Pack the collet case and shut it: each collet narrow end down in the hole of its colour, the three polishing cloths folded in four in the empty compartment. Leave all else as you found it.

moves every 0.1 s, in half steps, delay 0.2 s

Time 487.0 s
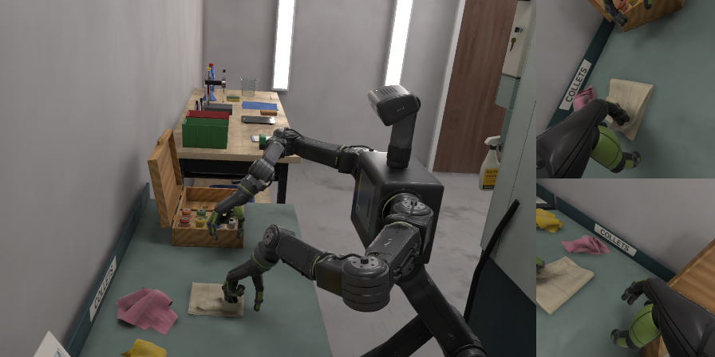C520 R479670585504598480402500480054t515513625i524581625m506581625r490541566l479539560e523618675 L498687523505598482588487453056t515489624i524418625m506417625r490460566l478461559e557624456

L512494474
L510492473
L512492474
L510492478
L507494488499498502500
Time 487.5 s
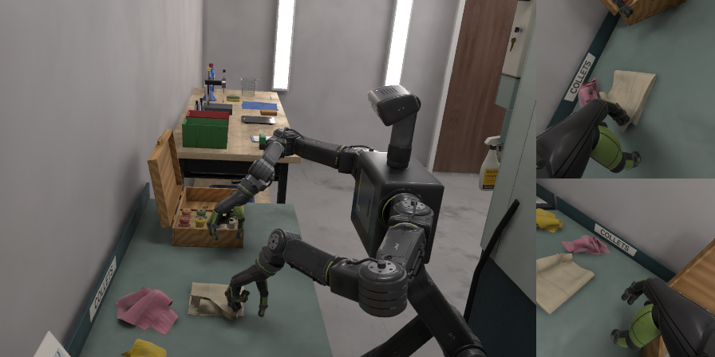C520 R479670585504598480402500480054t515513625i524581625m506581625r490541566l479539560e523618675 L500686516505598482588487454056t515489624i524418625m506417625r490460566l478461559e564624453

hold
L502498501
hold
hold
R505498491502500501500 L503492499503500499500t500496500i500502500m500502500
R509500480503502499500 L503486499505498498500t500494500i500505500m500505500
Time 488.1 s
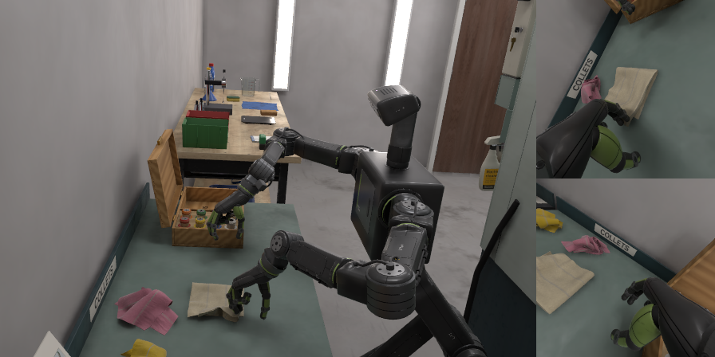C520 R479670585504598480402500480054t515513625i524581625m506581625r490541566l479539560e523618675 L501685513505598482588487455056t515489624i524418625m506417625r490460566l478461559e567623451

R510500473504502500500 L502482496507496499500t500494500m500505500
R511500472504502502500 L505482496508496502500t500495500i500505500m500505500
R512498470504502502500 L506480494508498502500i500502500m500502500
R513500468504502500500 L504478493509498500500t500487498i499507499m500506498r500499498l501500499
R513500464504502500500 L500478491510496499500t500496499i500503499m500503499r500500499l501500500
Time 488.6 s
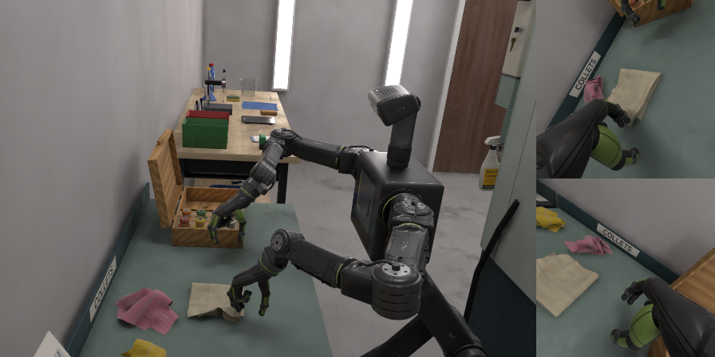C520 R481671579503598482402500481054t515513625i524581625m506581625r490541566l479539560e519617668 L502682513505599487589490456044t515482624i524424625m506423625r490460566l478461559e571623450

R513502459504502502500 L501478489512494499500t501488498i500507499m500508499r500500498l500500498e519492494
R512504457504502502500 L500478484513494500500t500506501i501498501m500499501r500500501l500500501e524492493
R516504454506502501500 L497476480516492500500i500497501
R517506452506502501500 L495478475519490499500t499508501m500496501
R517506448505502503500 L493476471522488498500
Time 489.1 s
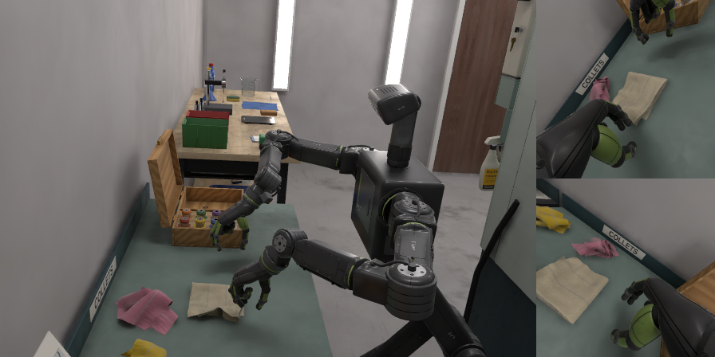C520 R484672568503599487402500483054t515513625i524581625m506581625r490541566l479539560e514616654 L501676509506600499591494459032t516475624i524428625m506429625r490460565l479461559e578621448

R515508447505502503500 L491478466523486499500
R515508447505502503500 L490478463525486500500
R516510450504502502500 L490478463523488499500
R516510454504502502500 L490478465523488499500
R514512458505502503500 L489480467524486497500
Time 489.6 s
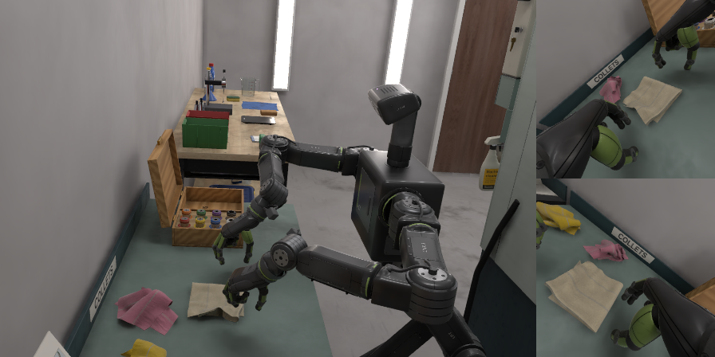C520 R488674553501600492401499485054t515513625i524581625m506581625r490541566l479539560e512616637 L498671501506597521595500470039t515480624i523426625m506426625r490460566l479461560e586621446

R512512461505502503500 L490480467523486499500
R510510469504502502500 L492482473521488500500
R509508475504502502500e504518463 L495484479516492500500
R507508483e503526474 L496486486512494499500
R506506489e502522483 L497488494507496499500
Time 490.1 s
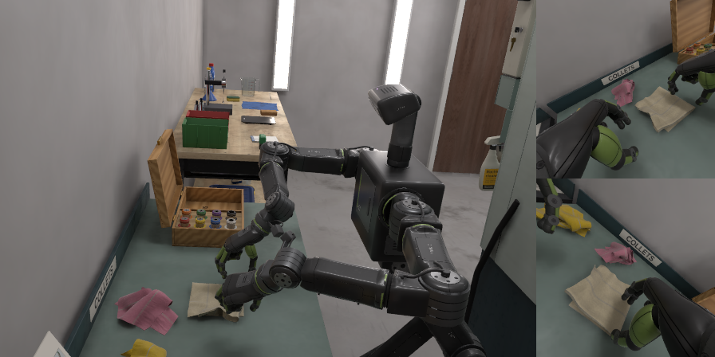C520 R491678542499600497401498487054t515513625i524581625m506581625r490541566l479539560e512619623 L495666492504591542598504482039t515480624i523426625m506426625r490460566l479461560e590622446

R505504491500500500500 L498488495507496499500
R505504491 L499488493507494499500
R505506491502502501500 L499488488509494500500
R504508493 L499486490509494500500
R504508493503500499500 L499486493509496500500
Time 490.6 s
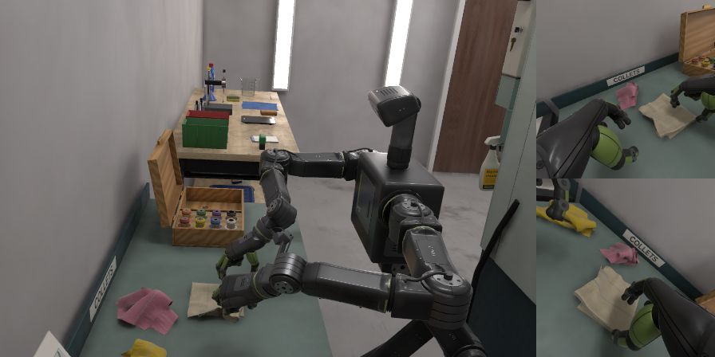C520 R492680538499600498401498487054t515513625i524581625m506581625r490541566l479539560e513622620 L494663490503587549599504487039t515480624i523426625m506426625r490460566l479461560e591623446

R505506496503500499500 L500486496511496501500
R504506497502502501500 L500490496508496502500
R503504499 L500490496506498501500
R503502499
L502496501502500501500
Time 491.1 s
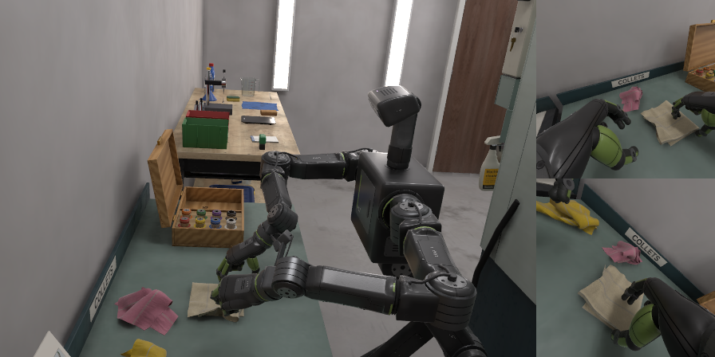C520 R492683536498600500401498488054t515513625i524581625m506581625r490541566l479539560e513623617 L493660488500583556600505493039t515480624i523426625m506426625r490460566l479461560e592623446

hold
hold
R503504504 L503498504500500500500
R502510501e502522496
R500514500e503530495
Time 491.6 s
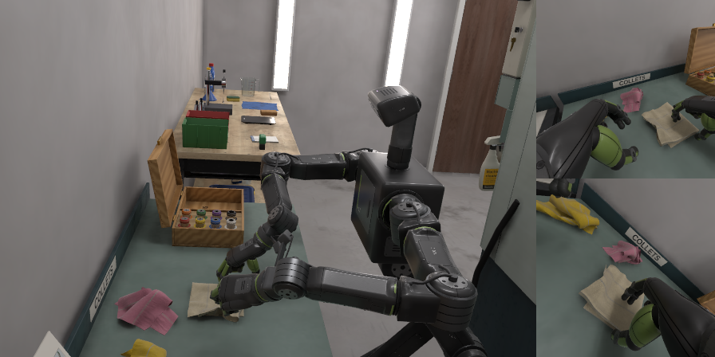C520 R492683536498600500401498488054t515513625i524581625m506581625r490541566l479539560e513623616 L493660487499582557600505494039t515480624i523426625m506426625r490460566l479461560e592623446

R500516500500502500500e504530493 L502496501
R502518501e504528493
R502518501501502498500e505528496
R502516501e505526496
R502514501e505524496
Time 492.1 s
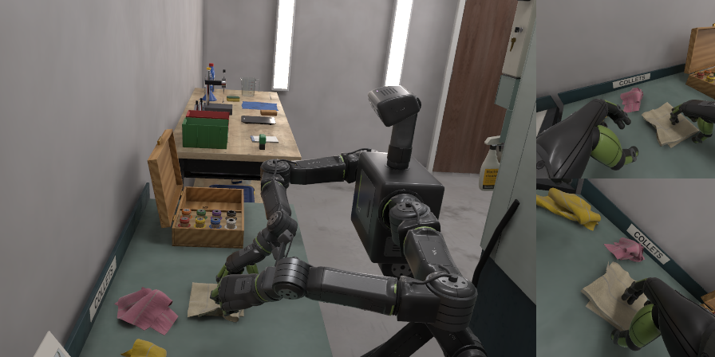C520 R492688536499600500401499489054t515513625i524581625m506581625r490541566l479539560e514631616 L493659487499582557600505494039t515480624i523426625m506426625r490460566l479461560e592623446

R502512501
R501510503
R501506503
R501504503
R503506504
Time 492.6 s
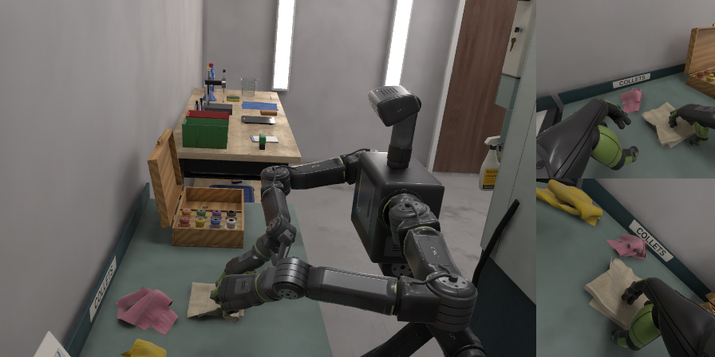C520 R492692536499600500401499490054t515513625i524581625m506581625r490541566l479539560e515635616 L493659487499582557600505494039t515480624i523426625m506426625r490460566l479461560e592623446

L501498503
R501506503m500501501
hold
Ri500501501m500502501
hold
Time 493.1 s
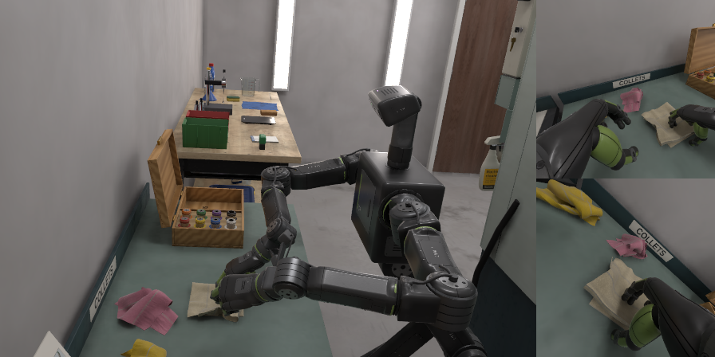C520 R492692535498600500401498490053t515512625i524580625m506580625r490541566l479539560e515635616 L493659487499582557600505494039t515480624i523426625m506426625r490460566l479461560e592623446

hold
R505506503499500502500m500503501e503514499
R505508503499500506500i500502500e504520497
hold
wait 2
Ri500499500
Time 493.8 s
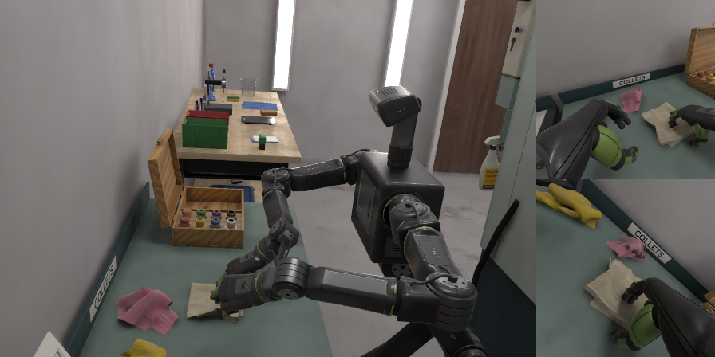C520 R492692535495600499401495490055t515512624i524582626m506582626r490541566l479539560e515637616 L493660487499582557600505494039t515480624i523426625m506426625r490460566l479461560e592624446

Rt500505500i500496500m500495500
R498506504501500498500
R495506504500500496500i500495500m500495500
R494506503t500505500i500495500m500495500
R496506503501500498500t500504500i500494500m500495500
R496506503t500504500i500494500m500495500
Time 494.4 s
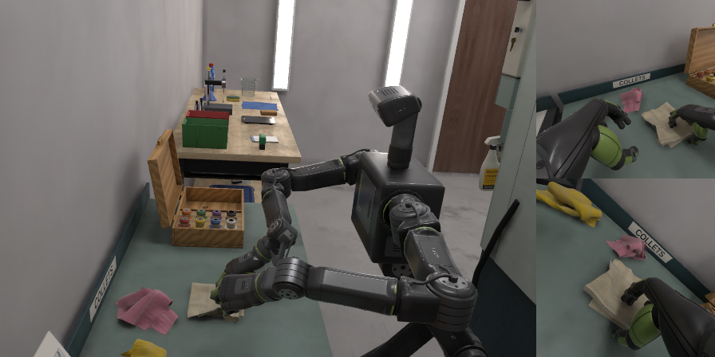C520 R491692535497600499401497490046t515516624i524577626m506577625r490541566l479539560e515637616 L493660487499582557600505494039t515480624i523426625m506426625r490460566l479461560e592624446

R496506503t500504500i500494500m500495500
R496506503t500504500i500495500m500496500
R498506504500500496500t500504500i500495500m500496500
R498506504t500504500i500495500m500496500
R496506503t500505500i500495500m500496501
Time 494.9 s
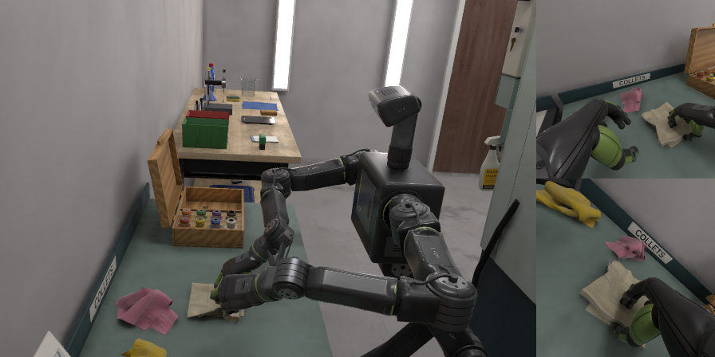C520 R489692535497600500401497490033t515522624i524569625m506569625r490541566l479539560e515636616 L493659487499582557600505494039t515480624i523426625m506426625r490460566l479461560e592624446

R496506503t500505500i500495500m500496501
R496506503t500505500i500495500m500496500
R496506503t500506500i500495500m500495500
R496506503t500506499i500495500m500495500
R496506503t500507499i500495500m500496500
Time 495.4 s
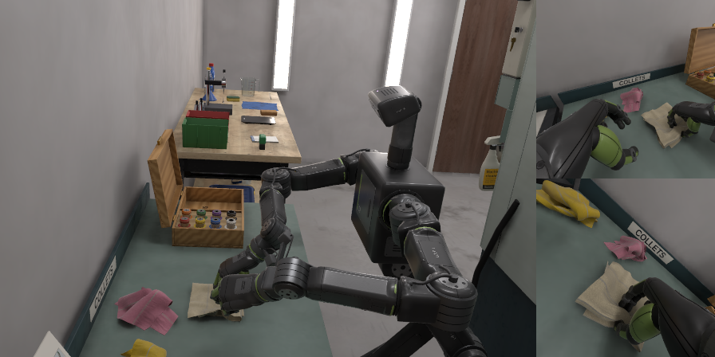C520 R488692535498600500401498490023t515526625i524563625m506564625r490541566l479539560e515636616 L493659487499582557600505494039t515480624i523426625m506426625r490460566l479461560e592624446

R496506503502500496500t500506499i500495500m500496500
R496506503i500495500m500496500
R499506502t500505500i500495500m500496501
R501504503t500506500i500495500m500496500
R503502504t500502499i500501500m500495500
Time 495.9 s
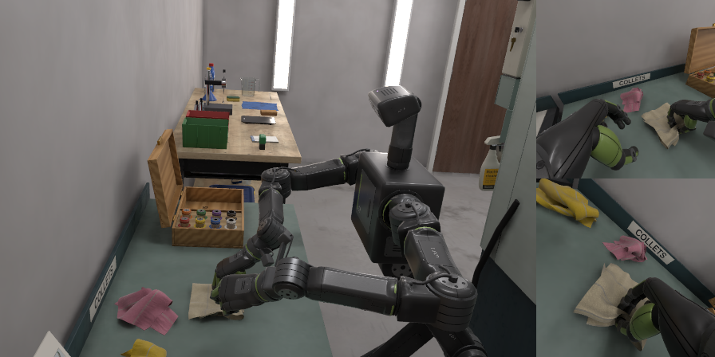C520 R486692535499600500401499490010t515530625i524555625m506556625r490541566l479539560e515636615 L493659487499582557600505494039t515480624i523426625m506426625r490460566l479461560e592624446

R504500502m500495500
R504498502m500494500
Ri500501500m500494499
Rt500510498i499497499m500496498
Rt502522493i498491496m499492494r500500497l500500498
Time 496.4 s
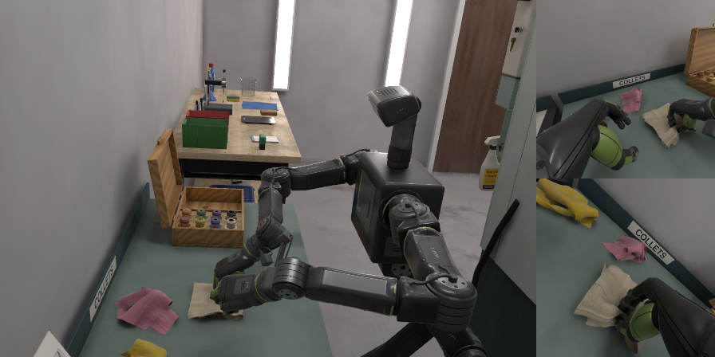C520 R485692535499600500401499490008t515530625i524555625m506552626r490541566l479539560e515636615 L493660487499582557600505494039t515480624i523426625m506426625r490460566l479461560e592624446

Rt503533487i497485494m498487491l501500497
Rt504532486i497486494m498487492r500500497
Rr500500497l501501497
Rt504532485i496486494m498486492
Ri497485494r500500497l500500498
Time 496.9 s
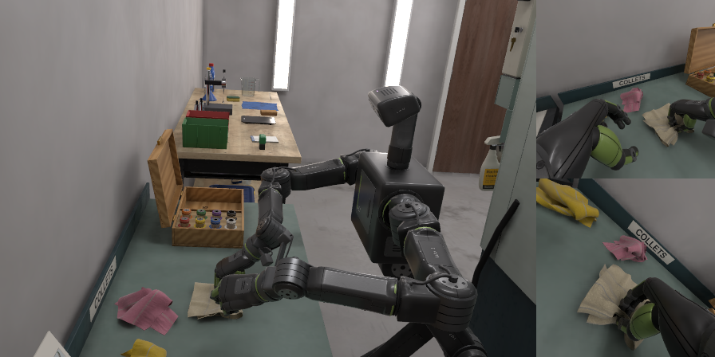C520 R486692535500600500401500490002t515534624i523552625m507549624r490541563l479539557e515636615 L493659487499582557600505494039t515480624i523426625m506426625r490460566l479461560e592624446

Rt504532485i498484493r500500497l500500498
Rt504533485m498486492l500500498
Rm498485492r500501497l500501498
Rt504534485l500501498
Ri496484493m498485491
